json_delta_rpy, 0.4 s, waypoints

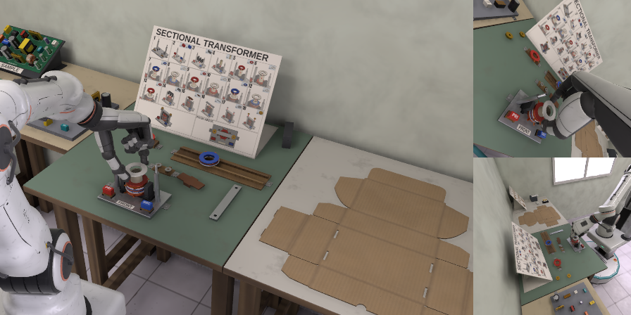R 446 4 96, -3 -34 -94, 99 -16 3, 32, tips 21 30 176, 22 104 178, 9 62 94, -14 59 84, -30 58 76. Base. Camera -479 -549 899, 77 24 -58, 33 -94 5

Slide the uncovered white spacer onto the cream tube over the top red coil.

{"arm": {"position": {"x": 0.4, "y": 0.8, "z": -10.1}, "rotation": {"roll": 0.2, "pitch": -0.8, "yaw": 0.0}, "grip": 0.12, "thumb": {"thumb_x": 0.5, "thumb_y": 5.9, "thumb_z": -0.7}, "index": {"index_x": 0.5, "index_y": -5.8, "index_z": -0.8}, "middle": {"middle_x": 0.0, "middle_y": -0.7, "middle_z": 0.3}, "ring": {"ring_x": -0.2, "ring_y": -0.6, "ring_z": 0.4}, "little": {"little_x": 0.5, "little_y": -0.2, "little_z": 0.6}}, "base": {"forward": 0.0, "left": -0.1, "turn_left": 0.0}}
